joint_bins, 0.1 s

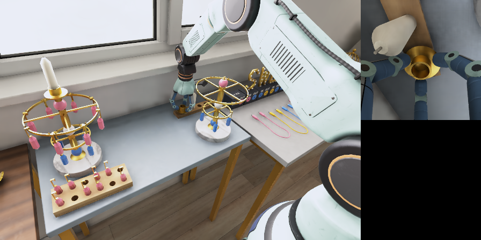R joints 8 52 73 -2 43 -137, 602 -98 46, 5 -6 -100, -66 75 -8, 35, tips 0 -24 147, 23 13 146, -23 13 147. Torso joints 270. Base. Camera -16 363 574, 63 -46 -62, -54 -84 7

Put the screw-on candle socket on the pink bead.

128 128 128 128 128 128 48 128 129 128 127 127 128 129 127 128 128 128 128 128
